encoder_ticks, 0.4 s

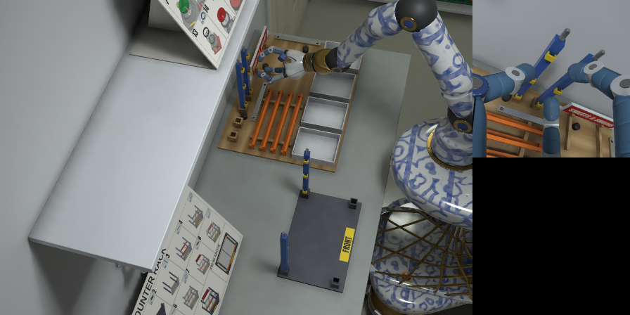R joints 15 30 -1 122 -19 -39 100, 659 -113 261, 91 -4 -40, -4 -100 1, 37, tips 0 -27 146, 23 14 146, -23 13 146. Torso joints 576. Base. Camera 287 1074 1684, 21 -50 -84, -96 -28 -8
2217,2387,2039,3437,1829,1601,3182,37,0,-27,146,23,14,146,-23,13,146,576,0,0,2048

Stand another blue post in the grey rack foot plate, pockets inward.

2238,2472,2056,3327,1781,1614,3205,37,0,-26,146,24,13,146,-23,13,146,576,0,0,2048
